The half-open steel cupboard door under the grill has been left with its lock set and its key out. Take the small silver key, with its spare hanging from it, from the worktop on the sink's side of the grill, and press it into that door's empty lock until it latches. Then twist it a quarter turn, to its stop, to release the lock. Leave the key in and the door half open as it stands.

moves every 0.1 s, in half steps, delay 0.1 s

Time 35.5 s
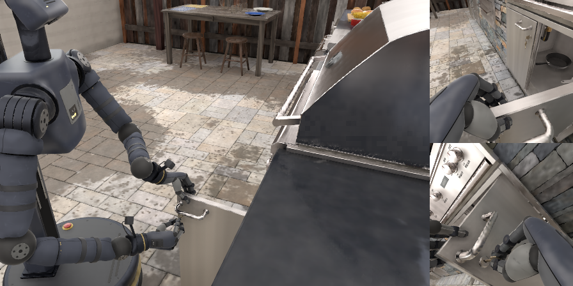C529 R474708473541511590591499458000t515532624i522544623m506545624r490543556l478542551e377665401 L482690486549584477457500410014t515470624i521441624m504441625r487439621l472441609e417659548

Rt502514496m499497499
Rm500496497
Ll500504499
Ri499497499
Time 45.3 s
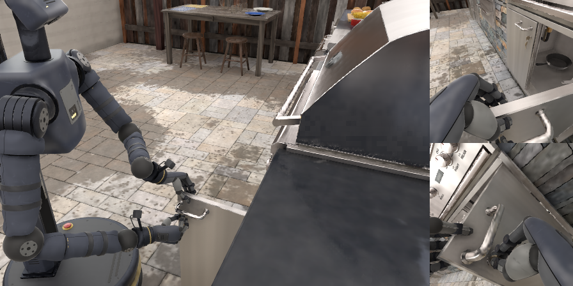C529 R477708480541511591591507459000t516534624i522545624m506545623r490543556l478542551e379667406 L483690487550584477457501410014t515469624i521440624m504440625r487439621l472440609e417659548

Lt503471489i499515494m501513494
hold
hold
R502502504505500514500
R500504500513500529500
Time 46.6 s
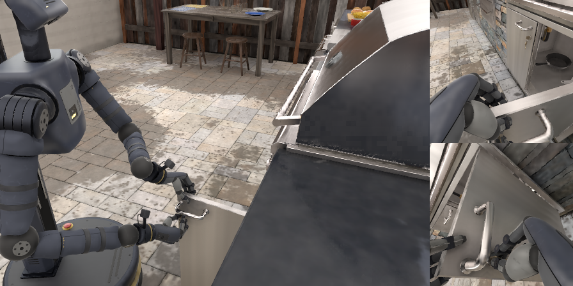C529 R477709480538511592587528460000t515534624i523544623m506546624r490543556l478542551e377667405 L483690487550584477457500410014t515469624i521440624m504440625r487439621l472440609e417659548

R504500508485500467500 L496500492e506496494
R505502512491500480500 L493500486e508494492
R507502514 L491500482t503472488i499516493e510492490
R507502516 L491500480e510492490
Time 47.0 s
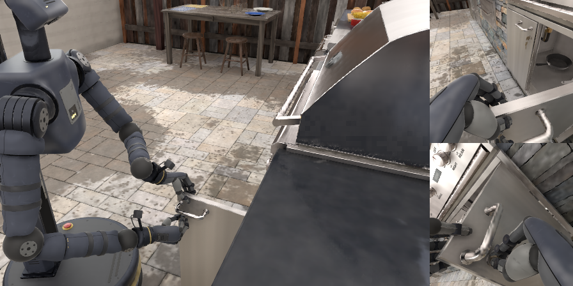C529 R477709480541511591591508459000t516533624i523544623m506545623r490543556l478542551e380667406 L482690486550584478458501409014t515468624i521439625m504439626r487438621l472439609e419658548

R507502516t503531486m498488493 L491500480t503470486i499515494m501511495r501503499l501503500e508492490
Le504496490
hold
R505502516
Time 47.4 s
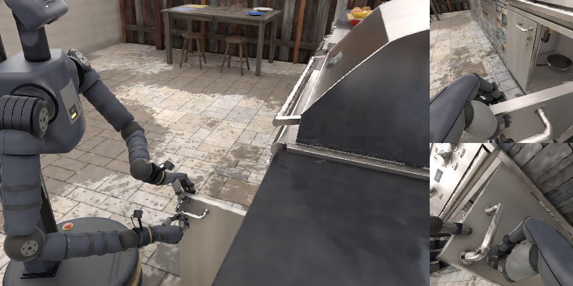C529 R477709480540511591591508459000t515533624i523544623m506545623r490543556l478542551e380667406 L482690486550584479458502409014t516465623i521436625m505436626r487436621l473436610e420657548

hold
hold
R505498516
hold
R503502514 L493500484
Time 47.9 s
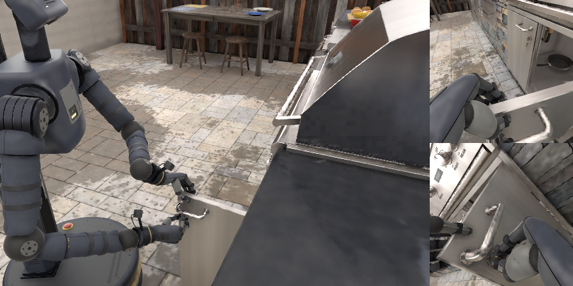C529 R477708480540511591591508459000t515533624i523544623m506545623r490543556l478542551e380667406 L482690486550584479458502409014t516465623i521436625m505436626r488435622l473436610e421657548

R501506512 L495500486e508494498
R502502508 L496500492
R500498502 L498500496
R498502498 L500500500
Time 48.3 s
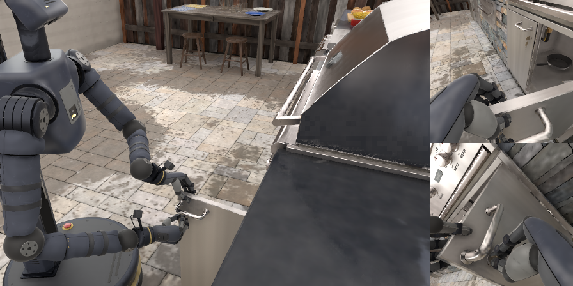C529 R477708480540511591591508459000t515533624i523544623m506545624r490543556l478542551e379667405 L482690486550584478457501410014t516466623i521437625m505437626r488436621l473437610e422656549

R498504498 L502500502t503472487r500503499
R498500498
R498496498 L502500502
R498500498 Lt504469486i499514495m500510496l500503499
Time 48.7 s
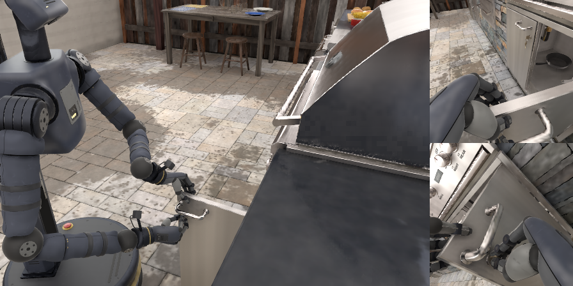C529 R477708480540511591591508459000t515533624i523544624m506545624r490543556l478542551e379667405 L482690486549584477457501410014t515468623i521439624m505438626r487437621l473439610e422656549

R500506498
R498500498
R498496498
R498498498
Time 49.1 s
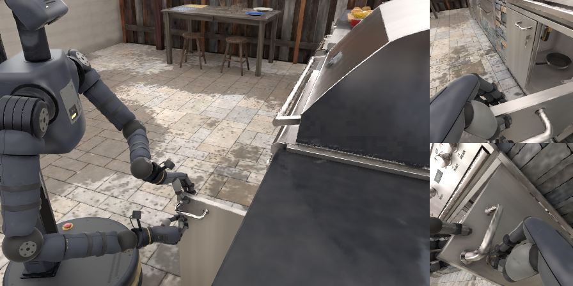C529 R477708479541511591591508459000t515534624i523544624m506545624r490543556l478542551e379667405 L482690486549584477457500410014t515468624i521439624m505439626r487438621l472439609e422656549

R500500500
R500502500
R500502502502500504500
R500502502507500516500
R500504500513500529500
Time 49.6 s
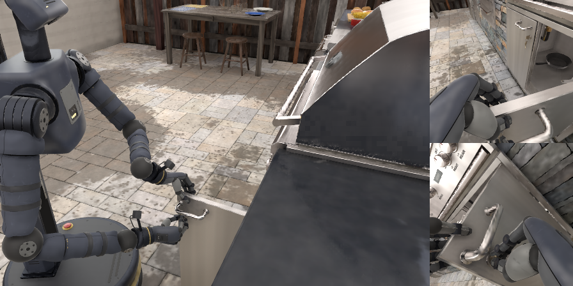C529 R477709480540511591590511459000t515534624i523544624m506545624r490543556l478542551e378667405 L482690486549584477457501410014t515468624i521439624m505438626r487438621l472439609e422656549

R500504500514500535500
R500504500515500533500
R500502500509500518500
R500502500504500506500
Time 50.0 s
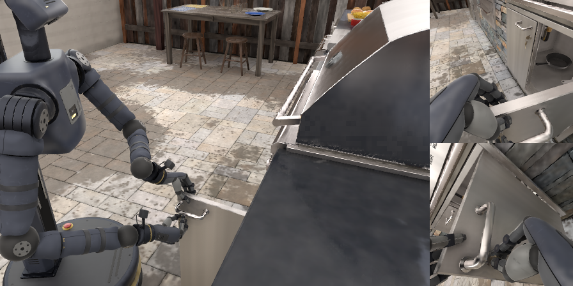C529 R477709480538510592585535461000t515533624i523544624m506545624r490543556l478542551e375667406 L482690486549584477457501410014t515468624i521439624m505438626r487438621l472439609e422656549

hold
hold
hold
R500502500505500514500
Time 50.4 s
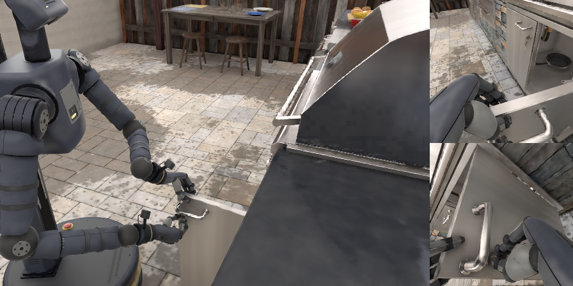C529 R477709480538510592585536461000t515533624i523544624m506545624r490543556l478542551e375667406 L482690486549584477457501410014t515468624i521439624m505438626r487438621l472439609e422656549

R500504502513500529500
R498504502516500537500
R498504502518500541500 L500500500
R498504502518500543500 Lt503468485m500509497r500501500l500502500
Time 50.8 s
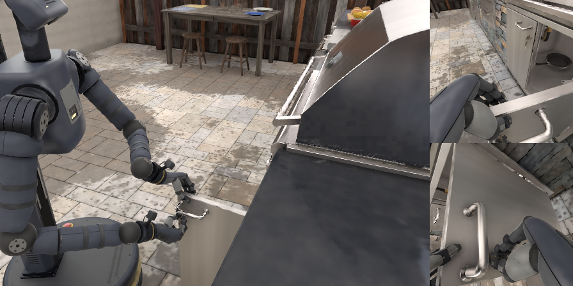C529 R477710480536508593572561467000t515533624i523544624m506545624r490543556l478542551e370669414 L482690486549584477457501410014t515468624i521439624m505438626r487437621l472439609e422656549

R496504502520500543500t504530487m498486491
R496504502520500541500
R496504502518498541500
R496504504518498543500
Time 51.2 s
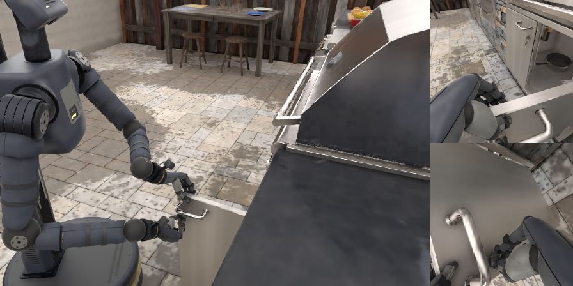C529 R476710480534505594553582476000t516533624i523544624m506545624r490543556l478542551e371670417 L482690486549584477457501410014t515467623i521439625m504438626r487437621l472438610e422656549

R496504504520500543500
R496504504520500543500
R494502504518498543500
R494502502518498541500
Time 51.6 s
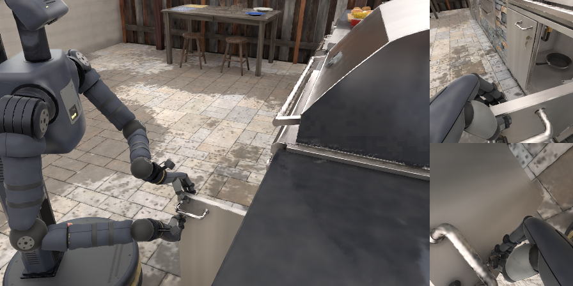C529 R476711480533502594524597490000t516533624i523544624m506545624r490543556l478542551e376671417 L482690486549584477457501409014t515467623i521439625m504438626r487437621l472438610e422656549

R494502504518498539500
R494502504516498535500
R494500504515498533500
R496500504513500529500
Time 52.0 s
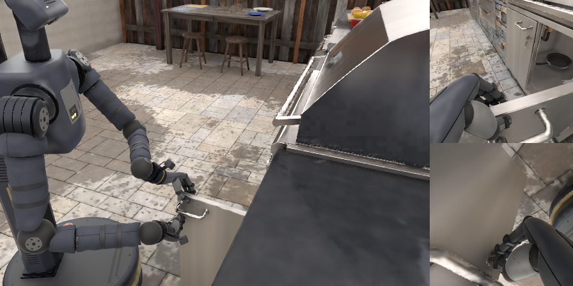C529 R475711481532499595497600503000t516533624i523544624m506545624r490543556l478542551e382671416 L482690486549584477457501410014t515467623i521439625m504438626r487437621l472438610e422656549

R496500504511500523500
R496500502507498512500
R496500502
hold
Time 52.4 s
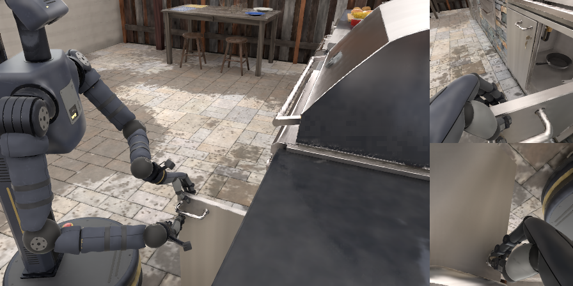C529 R475711481532497595483598509000t515533624i523543623m506546625r490543556l478542551e386670416 L482690486549584477457501410014t515468623i521439625m504438626r487437621l472438610e422656549

R496500502500500500500t503530487m498484489
Rt502523492i497492496m499488492
Rt501508498i499497499m500496498 L500500500
R494500500t500499500i500501500m500501500 L498500498t502475490i499510497m500507497
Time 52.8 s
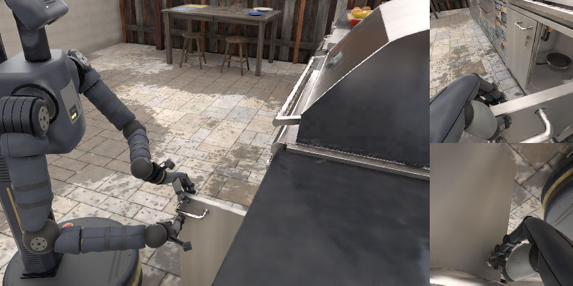C529 R475711481533497594483598509000t515533624i522544623m506546624r490543556l478542551e386670416 L482690486549584477457501410014t515468623i521439625m504438626r487437621l472438610e422656549

Rt500498500i500502501m500502500 L500500500t501491497i500503499m500503499r500501500l500501500
Rt500497500i500503501m500503500 Lt500501500i500499500m500499500r500499500l500499500
Rt500497499i501504501m500504500 Lt500502500i500498500m500498500r500497500l500497500
Rt500490499i502517501m500519500r500498503l500498504 Lt500502500i500497500m500496500r500496500
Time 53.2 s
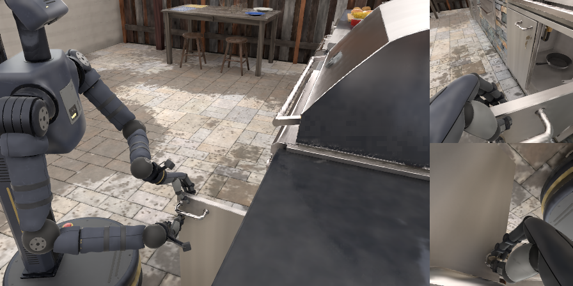C529 R474711480532497595483598509002t515530624i523546624m506548624r490543556l478542551e385670415 L482690486549584477458500409018t515470624i521437625m504437626r487437621l472438610e422656549

Rt500488500i502521502m501529502r500499503l500499503 L500500502t500503500i500496500m500495500r500495500l500495500
R500500500t500492501i500518501m500528500r500499505l501498506 Lt500512500i500487500m500488499r500489500l501490500
R498498492t500499501i499512500m500511500r500499503l501499504 Lt500518501i500481501m500483500r500488501l498480499
R495498484t500503500m500499499r500497504l500500503 Li500486501m500486500r500488500l500485500
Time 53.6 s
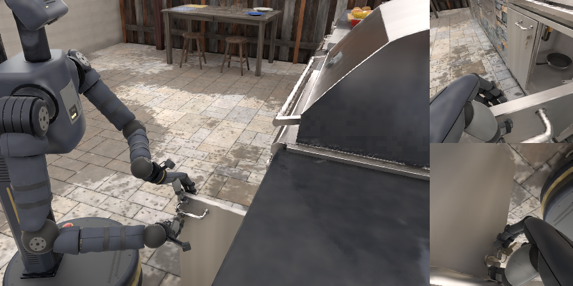C529 R474711480532497595483598509037t515520625i524567626m506577625r490542561l479539556e385670415 L482690486549584477458500409040t515480624i521425625m504425626r487426621l473426610e421656549

R489500471i500504500m500495501r500498504l500500502 L496492502t500509500m500492500r500492500l500490499
R484500463i500502500m500494500l500500502 L490480504r500495500l501497499
R480500457m500494500 L480466509
R480498455m500495499r500501502e477492481 L471454513l500499500
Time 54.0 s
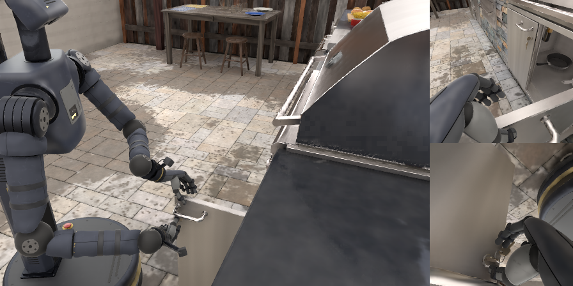C529 R470711473532497595483598509034t515522624i524571626m506572625r490540565l478539559e381669410 L480686487549584477458500409058t515490624i521418626m504418626r487418622l473416609e421656551

R484500463m500499500l501500501 L471452515t500498500
R489500477m500501500r500500501 L475458513e507494512
R495500488 L486476507
R498500496 L496492502
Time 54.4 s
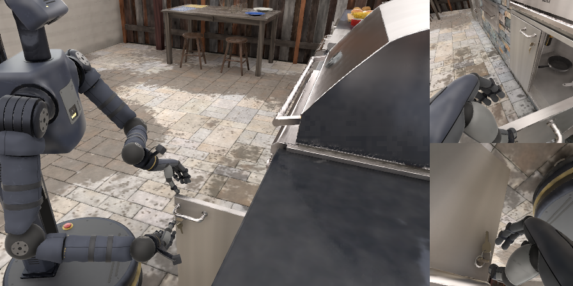C529 R468711467532497595483598509034t515522624i524571625m507571625r490540566l479539560e378668408 L475678490550584477458500409056t515488624i521418626m504417626r487417622l473415609e422655553

hold
hold
hold
hold
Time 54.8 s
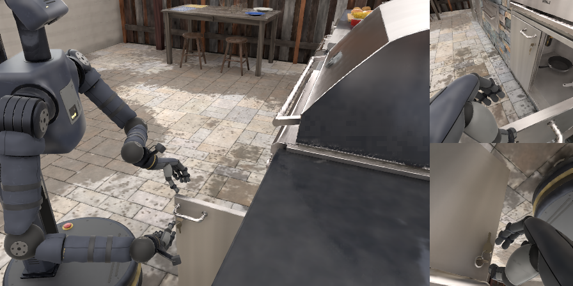C529 R468711467532497595483598509034t515522624i524571625m507571625r490540566l479539560e378668408 L475678490550584477458500409056t515488624i521418626m504417626r487417622l473415609e422655553

hold
hold
hold
hold
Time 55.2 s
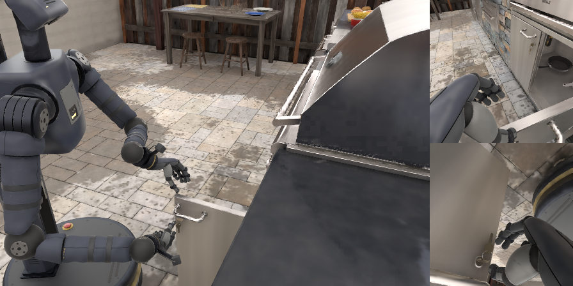C529 R468711467532497595483598509034t515522624i524571625m507571625r490540566l479539560e378668408 L475678490549584477458500409056t515488624i521418626m504417626r487417622l473415609e422655553

hold
hold
hold
hold
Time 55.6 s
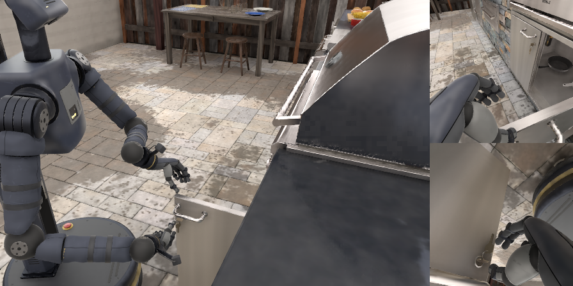C529 R468711467532497595483598509034t515522624i524571625m507571625r490540566l479539560e378668408 L475678490549584477458500409056t515488624i521418626m504417626r487417622l473415609e422655553

hold
hold
hold
hold
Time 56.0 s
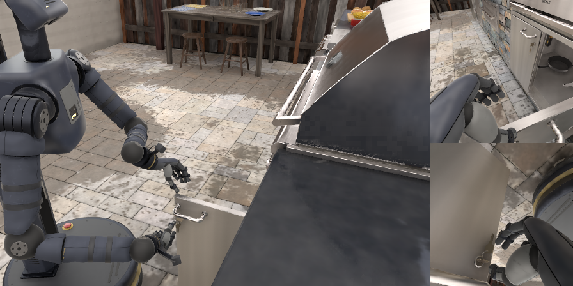C529 R468711467532497595483598509034t515522624i524571625m507571625r490540566l479539560e378668408 L475678490549584477458500409056t515488624i521418626m504417626r487417622l473415609e422655553

hold
hold
hold
hold
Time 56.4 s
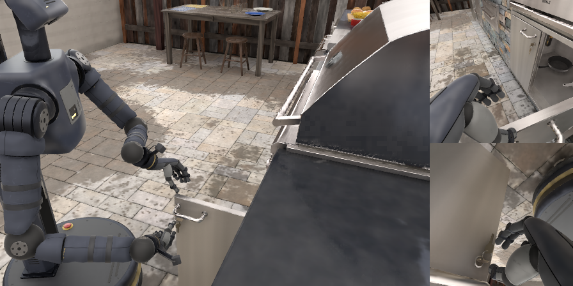C529 R468711467532497595483598509034t515522624i524571625m507571625r490540566l479539560e378668408 L475678490549584477458500409056t515488624i521418626m504417626r487417622l473415609e422655553

done
